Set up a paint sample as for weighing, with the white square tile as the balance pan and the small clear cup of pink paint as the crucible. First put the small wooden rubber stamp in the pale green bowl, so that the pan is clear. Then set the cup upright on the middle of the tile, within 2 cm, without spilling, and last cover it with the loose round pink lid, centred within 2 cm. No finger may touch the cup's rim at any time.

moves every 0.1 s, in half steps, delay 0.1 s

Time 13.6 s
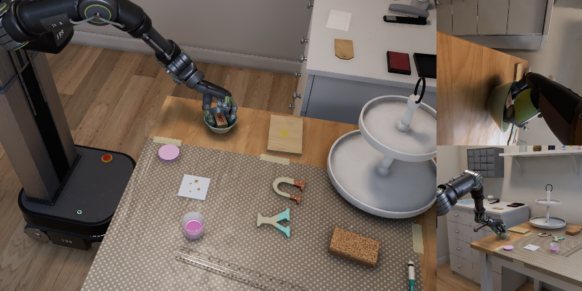C547 R507730489516570430598500522034t517523613i525572614m507575613r488548555l474545551e431636492

Ri501501500
hold
Ri500502500
hold
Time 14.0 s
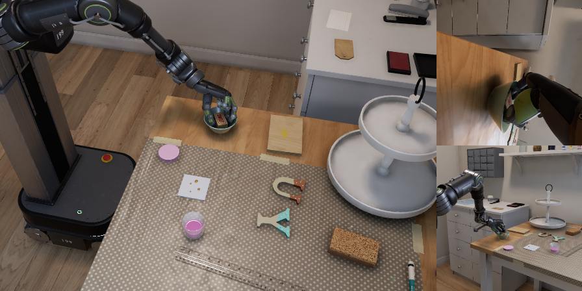C547 R507730489516570430598500522034t517523613i525571614m507575613r488548555l474545551e431636492

Ri500503500
R499492503
R497478506i500504500
R495456507t500497500i500508500m500504500r500500501l500500501
R491434505498502501500t499491500i500514500m500510501r500498503l500498502
R488436479497504499500t499486500i501518499m500515501r500497504l500499504
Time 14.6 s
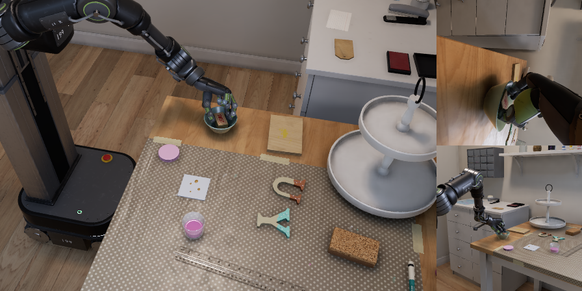C547 R507727490516570430598500522035t517523613i525572614m507576613r488548556l474545551e430634492

R485460440496508500500t499485500i501518498m500516501r500500504
R482486405497512502500m500511500r500500503l500500502
R480500390497514502500l500500501
R479504388496514500500r500500503l500500503
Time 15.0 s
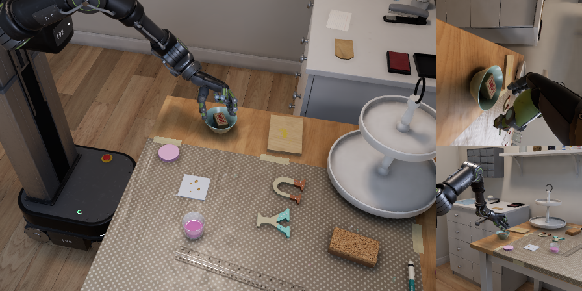C547 R505718481512568428598501518069t516507614i526592612m507593615r488547560l474544555e427626488

R480504390494514501500
R480502390494514501500e493502454
R480502390494514501500r500500501
R479504388496514500500
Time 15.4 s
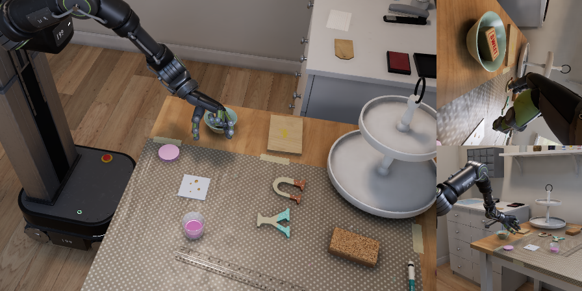C547 R501719459505566425600502508073t516505613i526594612m507595614r488546563l474544558e425626480

R480504390496512500500
R481502392497512502500
R480502390495512503500
R482502393494514501500
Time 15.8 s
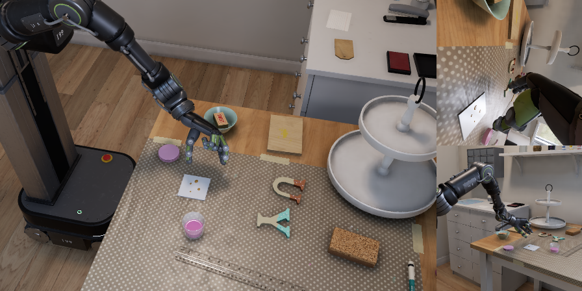C547 R497720438498564424600503500074t516505613i526594612m507595614r488546564l474544558e424627472

R481502401494512501500
R486502421496510500500
R489498442e495514475
R493498467497504499500e495510482
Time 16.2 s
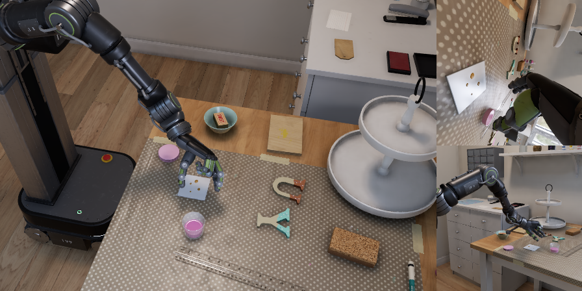C547 R493721418491562422600504492074t516505613i526594612m507595614r488546564l474544558e423630466

hold
hold
hold
hold
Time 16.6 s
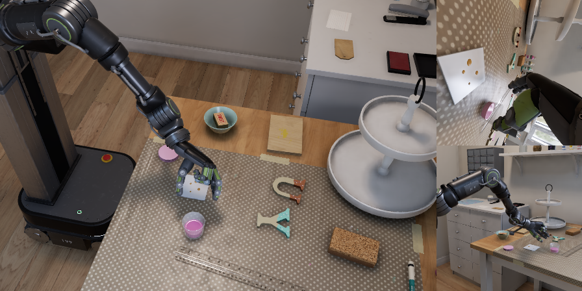C547 R493721414490561421599504490074t516505613i526594612m507595614r488546564l474544558e422631464

hold
hold
R497498504
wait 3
R499506494
R497516483
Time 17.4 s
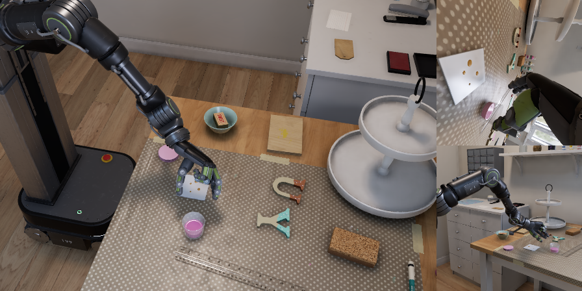C547 R492721414490561421599504490074t516505613i526594612m507595614r488546564l474544558e422631464

R495532466
R496540456
R494540453
R496530459
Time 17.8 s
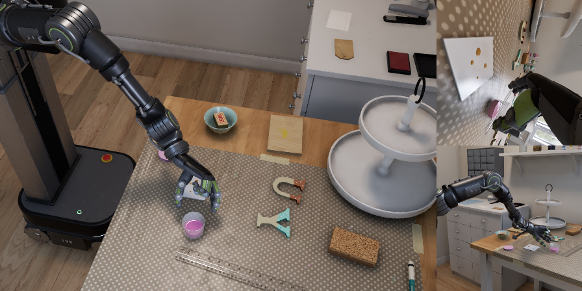C547 R492728407490561421599504490074t516505613i526594612m507595614r488546564l474544558e423636462

R494518464500500500500
R494510469
R496506472
R496504477
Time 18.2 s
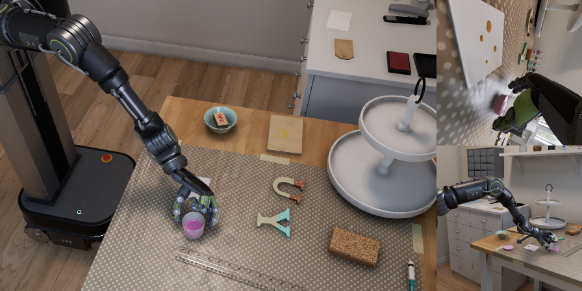C547 R491732400489561422599504490074t516505613i526594612m507595614r488546564l474544558e423642459

R497502486
hold
hold
Rt500502500i500499500m500498500
Rt500508500i500494501m500492500
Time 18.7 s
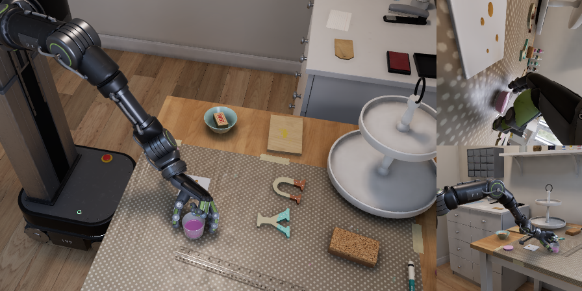C547 R491732397489561422599504490073t516505613i526594612m507595614r488546564l474544558e423644458

Rt500511500i500492502m500489500
Rt500511500m500489500
Rt500510500i500493501m500489500
Rt500509500i500491501m500495500
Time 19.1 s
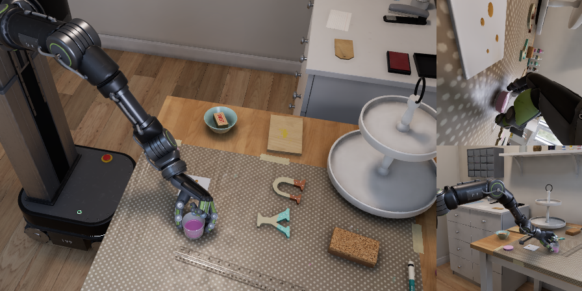C547 R491732397490561422599504490053t516516614i526586613m507583615r488546564l474544558e423644458

Rt500498500i500494501m500499500
Rt501502499i499503499m500498499r500500499l500500499
Rt501507499i499503500m500495499r500500498l500500498
hold
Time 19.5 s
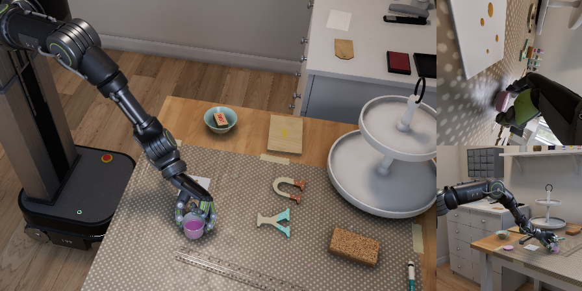C547 R491732397490561422599504490048t516517613i525581614m507581614r488546563l474544558e423644458

Rt500510498i500498500m500493499r500500498l501500498
Rr500500498l501500498
Rt500508499r500500498
Rr500500498l500500498
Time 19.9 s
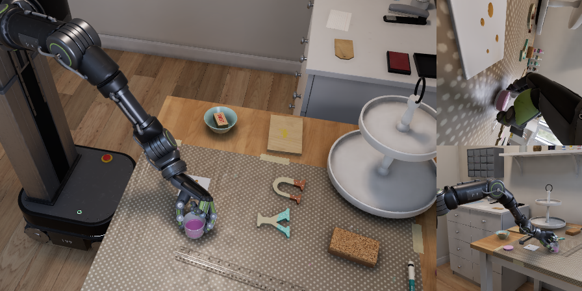C547 R491732397490561422599504490046t516519613i525581614m507581614r488546560l475544555e423644458

Rr500500498l500500498
hold
R499490503r500500498l500500498
R498478505
R498460517
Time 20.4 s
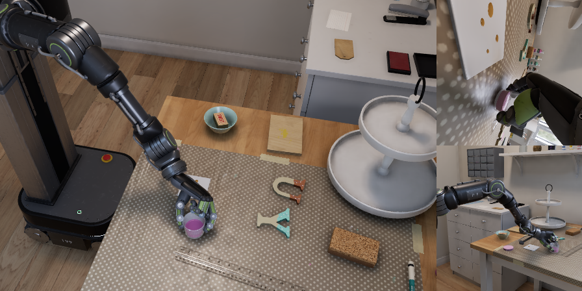C547 R491732397489561422599504490046t516519613i525581614m507580614r488546558l475544553e423644458

R498446533500496500500r500501498l500501499
R496450559500492500500
R494466584500486500500e484448509
R492486601500484500500
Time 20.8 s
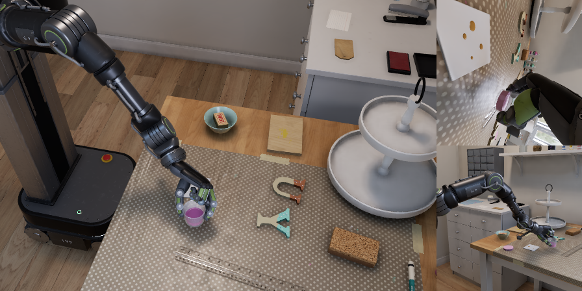C547 R491724403492561421600504492046t516519613i525581614m507580614r488547556l475545551e421635459

R493498602500484500500
R496504596500486500500
R497506584
R496504566500496500500
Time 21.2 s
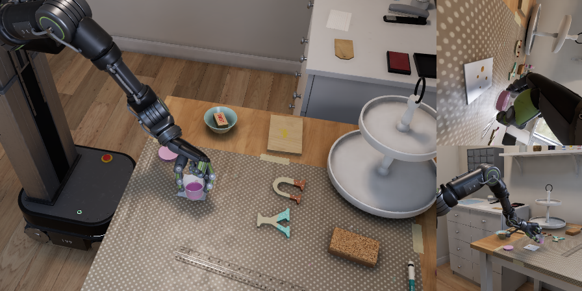C547 R490723421500561421600504503046t516519613i525581614m507580614r488547556l475545551e420628463

R495504549
R496502530
R499502514
R498500505
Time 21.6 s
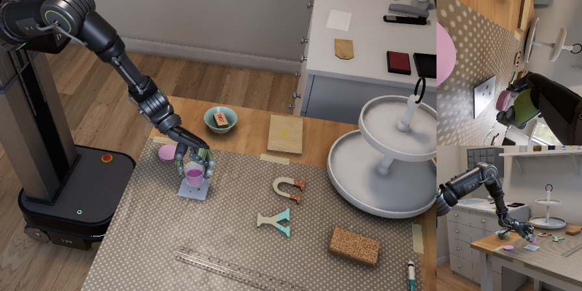C547 R490724431501561421600504504046t516519613i525581614m507580614r488547556l475545551e422627467

hold
hold
R498506501
R500516500
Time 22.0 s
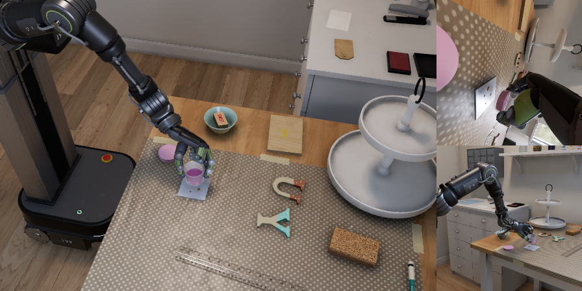C547 R490724432501561421600504504046t516519613i525581614m507580614r488547556l475545551e422627467

R501526502
R499526503
R497524504e506522490
R499516503t500506499i500499500m500495499l500501500e504516491
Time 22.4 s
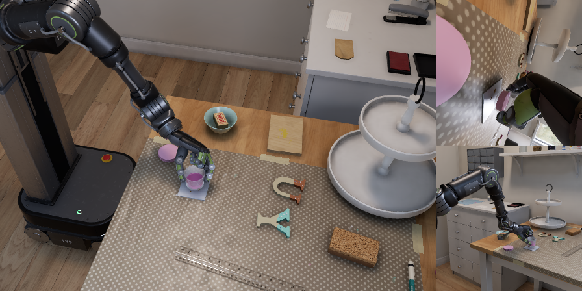C547 R490729432501561421600504504046t516519613i525581614m507580614r488547556l475545551e423631467

R498508501t500502500i500499500m500498500l500501500
Rt500499500i500501500m500501500l500499500
R499498503t500499500i500502500l500499500
Rt500498500i500502500m500502500
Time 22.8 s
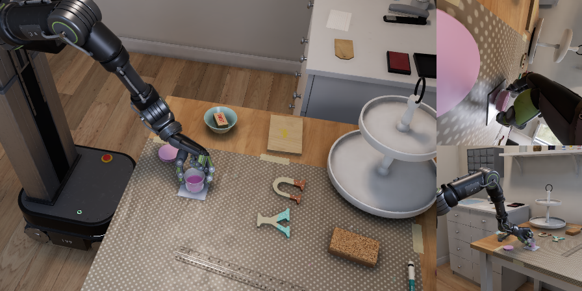C547 R490731432501561421600504504048t516518613i525582614m507582614r488547556l474545551e424633465

Rt500498500i500503500m500502500
Rt500494500i500506499m500507500r500500501l500500501
Rt500493500i500507499m500508500r500499504l500500503
Rt500494500r500499503l499501504
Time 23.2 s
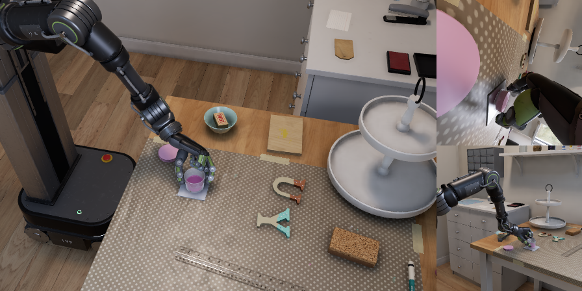C547 R490731432501561421600504504056t516514613i525586613m507586614r488547556l474545551e424633465

Ri500503499r500499506l500499504
Ri500501500l500499504
hold
Rl500500502
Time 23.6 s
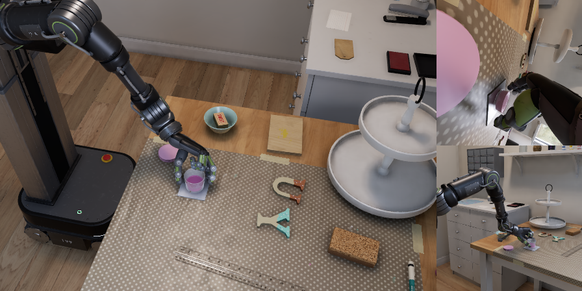C547 R490731432501561421600504504065t516509613i525590612m507591614r488546562l474544557e424633465

Rr500500501
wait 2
R497490515t500495500i500505499m500506500
R497480531
R495466558500498500500
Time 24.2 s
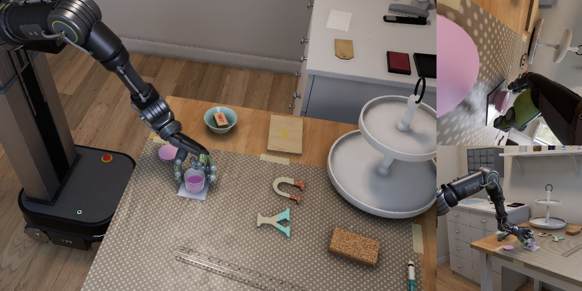C547 R490730433501561421600504504070t516507613i525593612m507594614r488546564l474544558e424633466

R487458576502496499500
R466464587503492498500
R444476593507488496500
R429488594510482492500e475464500
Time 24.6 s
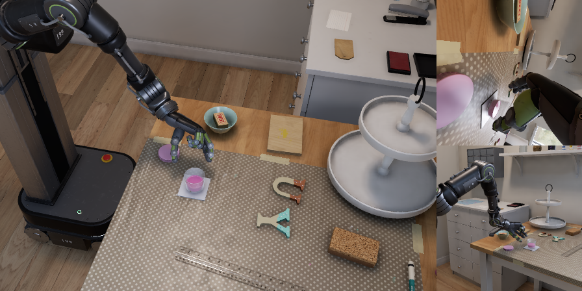C547 R486724447505563422600503508075t516504613i525595611m507596614r488546564l474544558e422625470

R424490595511480491500e476472495
R424494590510480494500e481478495
R432494584510482494500
R446496564507486496500
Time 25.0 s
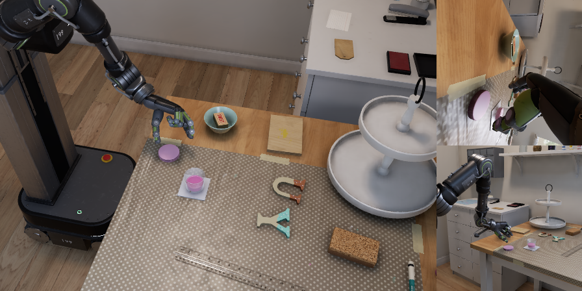C547 R472722465517567428598497521075t516504613i525595611m507596614r488546564l474544558e418619470

R464498543505490497500
R482500521
hold
hold
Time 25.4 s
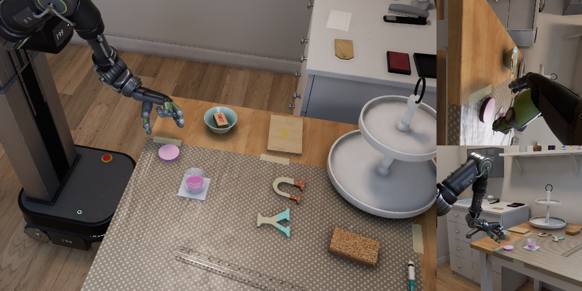C547 R466722472523569431596494527075t516504613i525595611m507596614r488546564l474544558e417618471

hold
R499498503
hold
R501502497
R505510484
R508524468
R513536454
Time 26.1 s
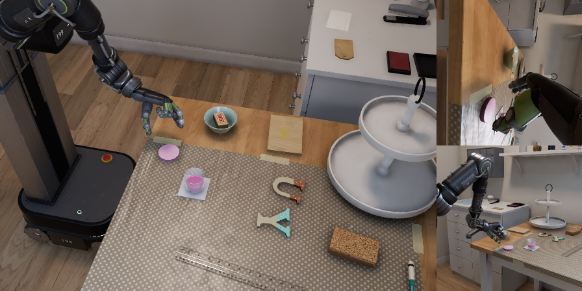C547 R467723471523569431596494526075t516504613i525595611m507596614r488546564l474544558e418618471

R514542451
R512540459
R506534474
R503528485
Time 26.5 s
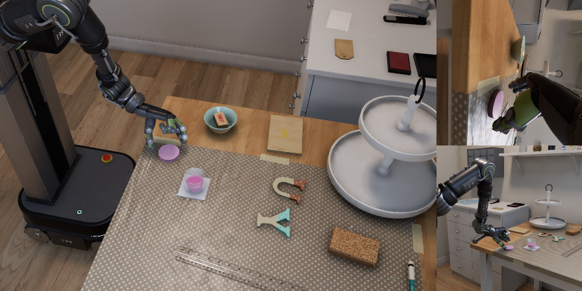C547 R469730463523569431596494526075t516504613i525595611m507596614r488546564l474544558e420624467

R501520493
hold
hold
R499498503
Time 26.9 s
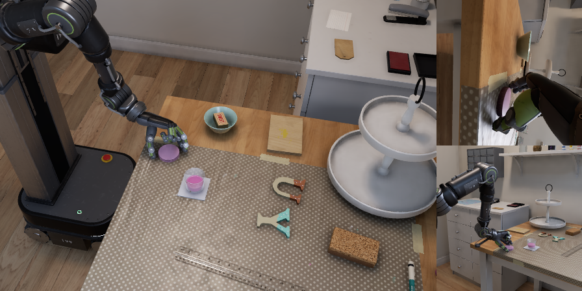C547 R470735460523569431596494526075t516504613i525595611m507596614r488546564l474544558e422628467

Rt500505500i500495501m500495500
Rt500511500i500490502m500489500
Rt500512500i500490502m500488500
Rt501510500i500492501m500495500
Rt501498500i501500500m500495500
